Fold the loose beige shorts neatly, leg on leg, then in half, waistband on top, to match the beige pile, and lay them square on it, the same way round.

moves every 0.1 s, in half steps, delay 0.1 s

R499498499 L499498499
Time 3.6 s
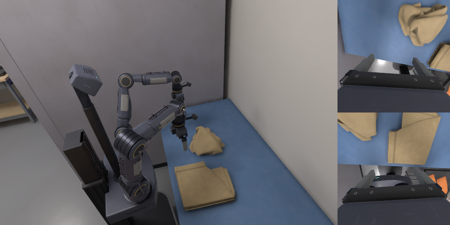C536 R490690447500600500529500404110e445621384 L492695539500600500529500404110e415625528

B502504498
B506515493
B512529485
B518542479
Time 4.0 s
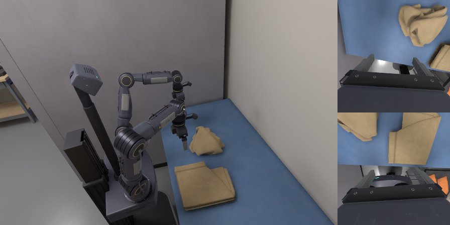C536 R490690449500600501528501404110e445621386 L493695541500600500528500404110e416625530

B521550475
B523554473
B522553473
R497500500 B519545477
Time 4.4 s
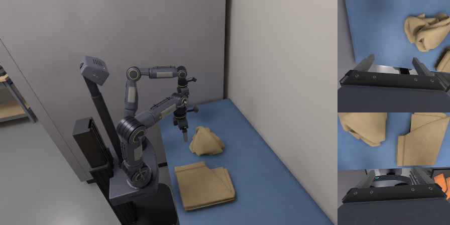C536 R493690466500600500521500402110e443621404 L503695557500600500521500402110e424625550

B515536481
B509522489
hold
hold
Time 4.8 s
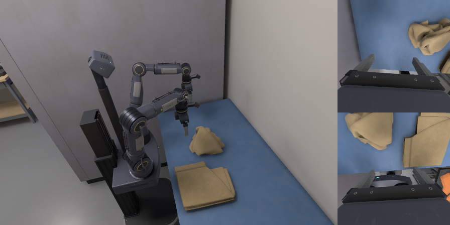C536 R496690476500600500517500401110e443621418 L509695567500600500517500401110e431625565

hold
hold
hold
hold
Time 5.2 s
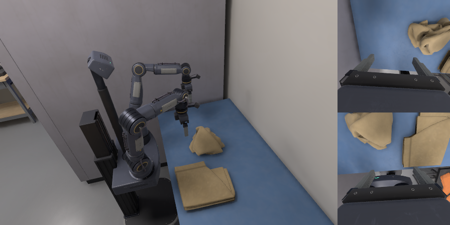C536 R495690475500600500517500401110e443621418 L509695566500600500517500401110e431625565

hold
R508506500501492499500 L504504493500498500500
R520514503503484497497 L511512486500494500495
R534522505507476496500 L521522479500492500500
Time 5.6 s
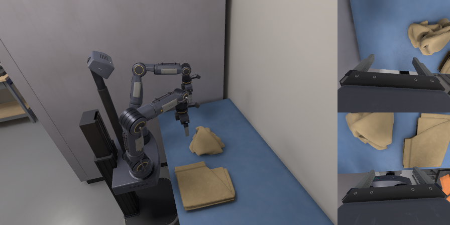C536 R497691475500600501520501402110e443621418 L510696565500600500518500402110e432625565

R542528505510470496494 L525528474500490500492
R547532506508466494500 L526530470500488500500
R547532506508464494495 L526530470501488499496
R547530506508466494500 L528530471501488499500
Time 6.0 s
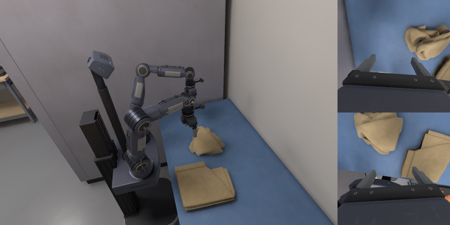C536 R506697476503600507541505409102e448622420 L515702560499600500525500403098e438627563

R547532506510466493497 L529530470500488500497
R547532506510464493500 L528530471499488499500
R547532506508464494500 L526530470499488499496
R548532508508464494500 L526530470500488500500
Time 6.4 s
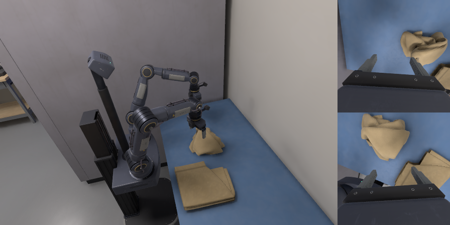C536 R516704478504599514564508423100e454624421 L522708554500600500534500406091e445630561

R545530508511466494496 L528530471500488500497
R547530506511466494500 L528532471501488499500
R547530506508466494497 L528530471501490499497
R545532508508464494500 L526530470500490500500
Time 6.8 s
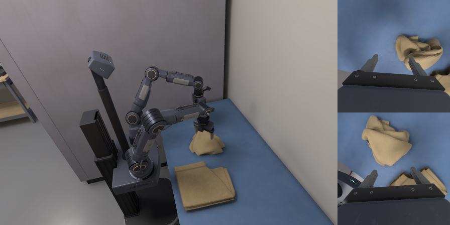C536 R527711479503598522581510442092e464628422 L528715547500600501542501409085e452633558

R545532508510464493500 L528532471499488499496
R545530508510466493500 L529530470499488499500
R544530507508466494496 L526530470500488500497
R544530507508464494500 L528530471500488500500
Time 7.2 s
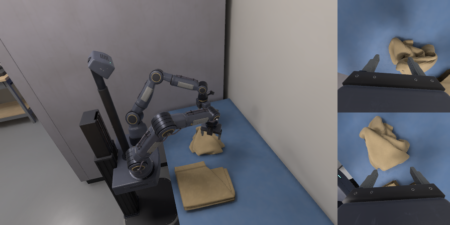C536 R538718481500596529594510469089e476636422 L535723540499600500550500414078e462638553

R545532505510464493500 L528530471501488499496
R545530508510466493500 L528530471501488499500
R544530507508466494495 L527530473499488499497
R545530508508466494500 L527530473499488499500
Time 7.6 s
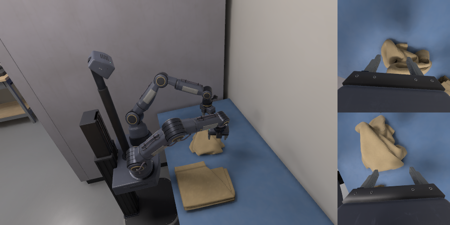C536 R546724482496594535599507492084e484643422 L540729535500600501557501418071e467642549

R544530507508466494500 L527530473500488500497
R544532507508466494500 L528530469500488500500
R543530508510466496497 L527528473500490500500
R535524507508472494500 L521524479501492499500
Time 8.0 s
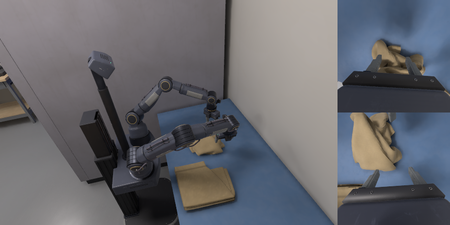C536 R556731483490592538598503517080e494655423 L546735529499600500564500423068e473648544

R524516504507480496500 L515518484500494497500
R510508501503490497500 L506506491499496499500
L500500497500498500497
L497500500500500500497
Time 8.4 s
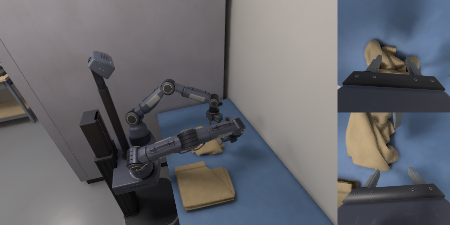C536 R561735484487591541596500529081e500664426 L549738526500600500567500426068e477652541

L497500500500500500497
L499498501500500500497
L499498501
hold
hold
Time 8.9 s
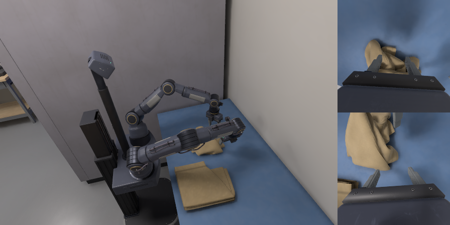C536 R561735484487591541596500529081e500664426 L549739526500600500567501426065e477653541

hold
hold
R496496501 L496496501
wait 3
R499506507499500499495 L500504500500502500497
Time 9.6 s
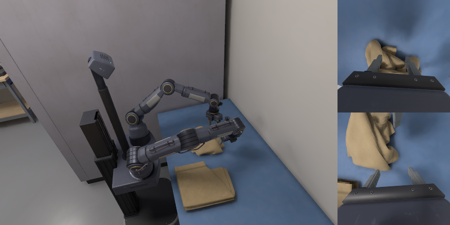C536 R561734484488591541596500529081e499663426 L549738526500600500567500426065e477652541

R502512516496500499486 L501510499
R503522525496500499500 L503518497500504500500
R505528530494500497477 L504524499499506499500
R503534528493500499500 L504528499499508499489
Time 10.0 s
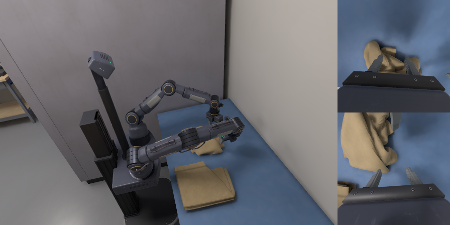C536 R562738488488592538596500529063e501665429 L550741526500600500565501424062e478654541

R502534527493500499493 L503530497500508500484
R499536521494500497500 L500530497500508500500
R497536517494500497500 L499530499
R495538514 L497534500
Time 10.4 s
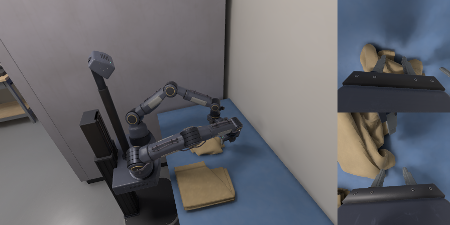C536 R562746493489594533596500529050e503670435 L551749525500600500561500420046e480658541

R493540513 L496534501501502499500
R492540509 L494536503
R490540507 L493536502500500500500
R492534506 L493532502
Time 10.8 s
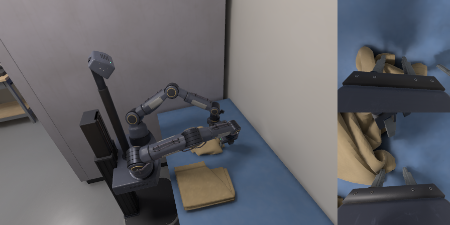C536 R561754495489594533596501529050e504672437 L550756525500600501560500420046e482660540

R493524502 L496522501
R494512500 L496512501
R497504500
hold
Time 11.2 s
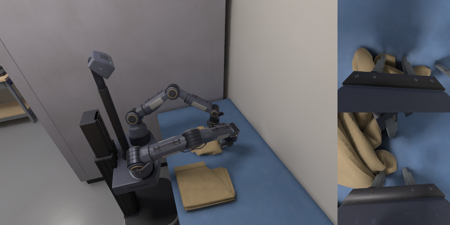C536 R561758496490594533596500529050e505675437 L550759526500600500560500420046e483662541

L497502500
hold
R497502500499500499493 L497502500500500500494
hold
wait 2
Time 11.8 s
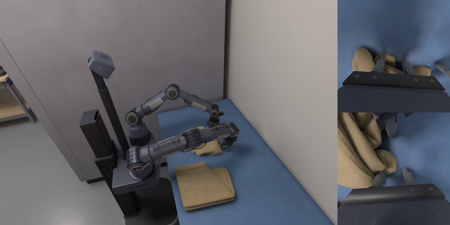C536 R561758496490594532596500529050e505675437 L550759526500600501560501420046e483662540

hold
R499502501501500499500
R497502500501500499494 L497502500499500499495
L496504501
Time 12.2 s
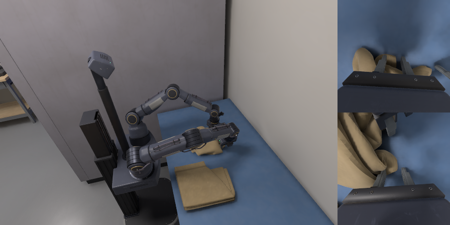C536 R561759496490594533596500529044e505675437 L550759526500600501560501420040e483662540

R494502500500500500494 L494504503499500499494
R493502499 L493504504500500500500
R493504499500500500494 L493504504500500500493
R493504499 L493504504
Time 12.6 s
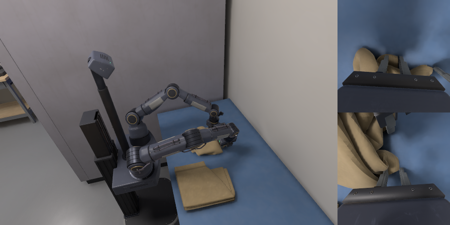C536 R560758496490594533596500529032e505674437 L549759526500600500560500420029e482661541

R493504499500500500492 L496504504500500500494
R491504497 L494504506
R494504497499500499494 L494504506499500501494
R493504499 L493504507
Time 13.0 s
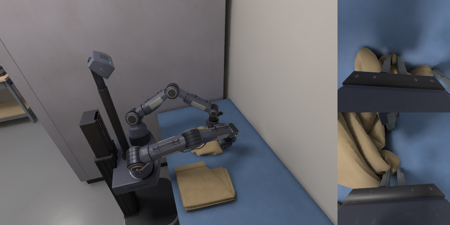C536 R559758495489594533596500529018e505673436 L549759527500600501560500420016e482661541

R493504499500500500496 L494504506500500500496
R491504497 L492504506
L492504506500500500495
R491504497 L493504507500500500495
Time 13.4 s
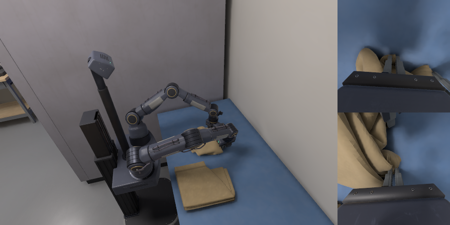C536 R558759495490594533596500529007e504673435 L548759528500600500560500420010e482660542

L494504506
hold
hold
hold
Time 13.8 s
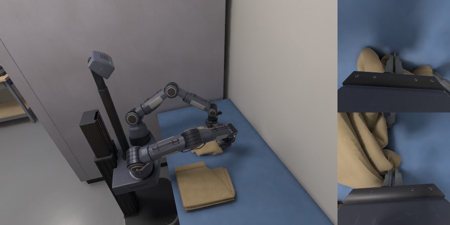C536 R558758495490594533596500529007e504672435 L547759529500600500560500420004e481660543

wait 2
R501490499499500499500 L502492507500494500500
R508476497497502494500 L507476513500486497500
R516456498497504492495 L516454518500476494500
R517440500497506492500 L519436521500470494500
R514432500496506490500 L516430521500468494500
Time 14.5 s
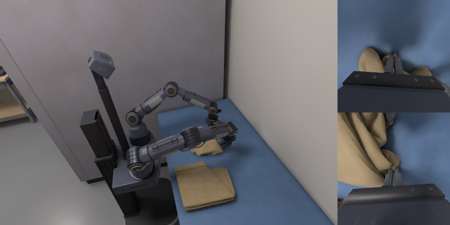C536 R559754494493595532596498528006e503669435 L549755531502600500567499426004e480658543

R511434500496506490500 L507432521500468494500
R504434501497506492500 L500432520500468494500
R497434503498506493500 L493432518498468493500
R490432504498506493500 L489432520496468493500
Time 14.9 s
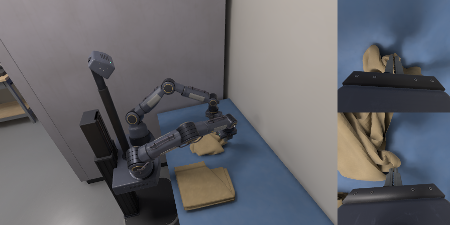C536 R562741495500596529597492524002e499661436 L552741535506600501582496443004e476652543

R483432506498504493500 L485434519496468493500
R479432510498504493500 L483434520497466494500
R476434510498504493500 L480434520498468493500
R473434513498504493500 L478432520498468493500
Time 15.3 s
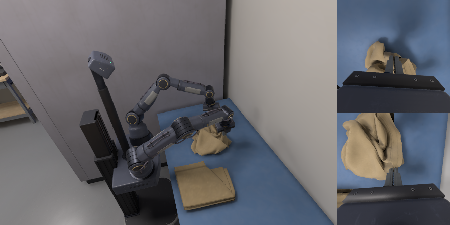C536 R559727496506596528597488520002e493652435 L549727539510599500593490465004e469643545

R469430515500504494500 L475430520496466493500
R468430513500506494500 L475432520496466493500
R468432513498506493500 L476434519497468494500
R469432512498504493500 L476432519497468494500e461474509
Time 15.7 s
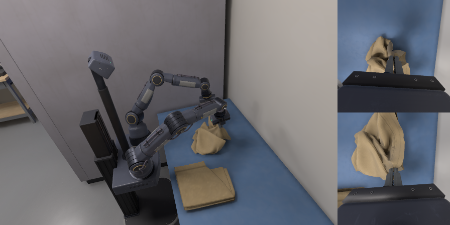C536 R554713499512596527597483517002e486643435 L545713544515599501598485488004e460635546

R470434510498504493500 L475432517498468493500
R473432510498504493500 L476432519498472490500
R475434509500504492500 L478434514498480490500
R476432507500502489500 L479432513500488489500
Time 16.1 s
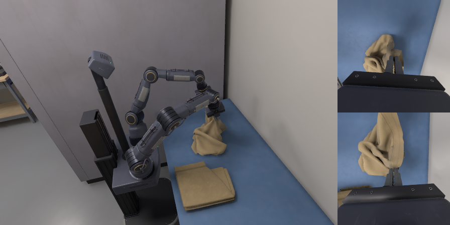C536 R548699501518595525597478514002e478636435 L540699548520598503597480510004e450629547

R476434507500502486500 L479434513503496486500
R476430507501502484500 L479432513504498484500
R476430507501502484500 L476430513504500484500
R477432506501502484500 L476432510501500484500
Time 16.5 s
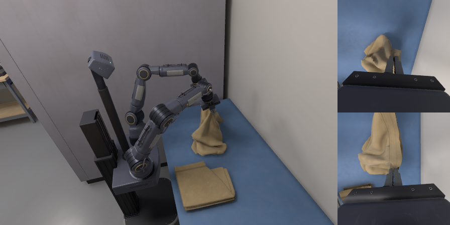C536 R543683503528593525594468512002e469629434 L536684551531595506594469515004e437623550

R477434506501502484500 L477432509501500484500
R476432505501502484500 L477432509504500484500
R476432505501502484500 L475432509504500484500
R476430505501502484500 L475430509503500483500
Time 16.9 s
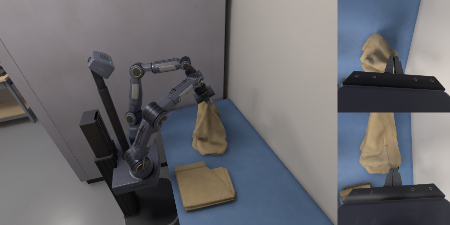C536 R539671504537589525591459511002e463626433 L532671553540591507590459515004e430621552

R476432505501502484500 L473432507503500483500
R476430505500502483500 L473430507504500484500
R476434505500502486500 L473434505503500486500
R479444502501502487500 L479444505501500487500
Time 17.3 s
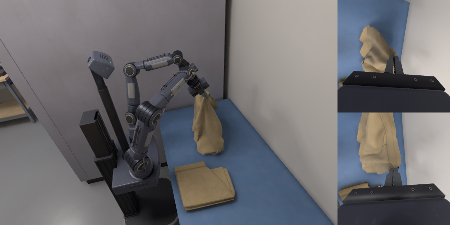C536 R534657506548584525586449509002e457623432 L526657555551586509585449514004e420620556

R486460500501502490500 L484460502501500490500
R493478499 L492478500
hold
L499498499
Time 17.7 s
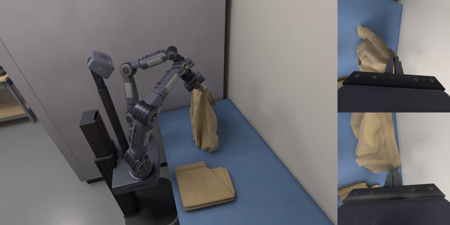C536 R531648506553581524582444508002e454622432 L523648556556582509581443513004e415620558

hold
R496498499
hold
L497498497
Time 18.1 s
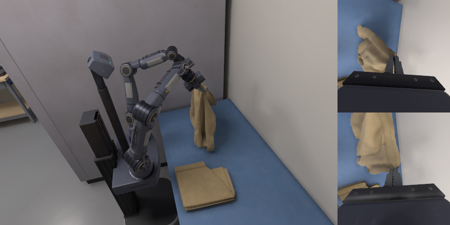C536 R531649506553581524582444508002e454622432 L523649556556582509581443513004e415620558

R497498497 L496498496
hold
hold
hold
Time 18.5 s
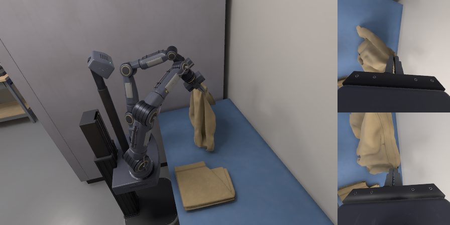C536 R531649506553581524582444508002e454622432 L523649555556582509581443513004e415620558

hold
hold
hold
hold
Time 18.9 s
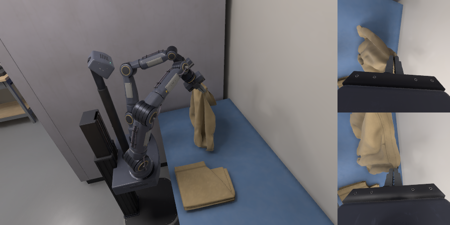C536 R531649506553581524582444508002e454622432 L523649555556582509581443513004e415620558

hold
hold
hold
hold
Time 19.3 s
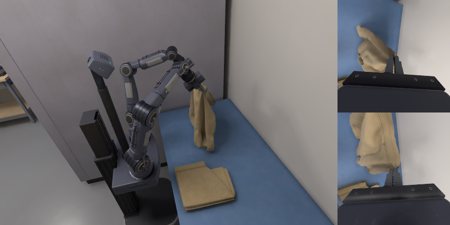C536 R531649506553581524582444508002e454622432 L523649555556582509581443513004e415620558

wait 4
R493504507503498503500 L496486499501500496500
R488510519509496508500 L492472500501500493500
R482520530514494514500 L486458500501500490500
R478526540517492517500 L482448502501500490500
R476530541519492518500 L482442502503500489500
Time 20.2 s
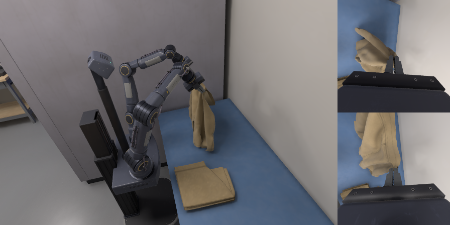C536 R529651510548582530585448508002e455623432 L522644556559580510579440513004e413620559

R475528543519492521500 L480440503503500489500
R475528543519492521500 L482444502503500489500
R478526543520492520500 L482444502501500487500
R481522534517492517500 L484452499503500489500
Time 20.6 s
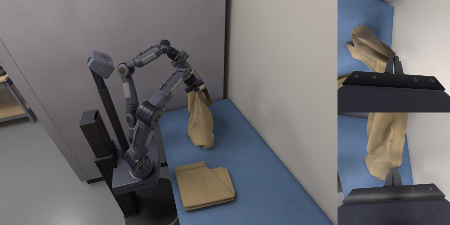C536 R525658520533583545592461506002e460624432 L518631557566574511573433512004e409621561

R486514523511494511500 L489464500501500493500
R492506511506498506500 L493482499501500496500
R494502503503500503500 L496492499
R496498499
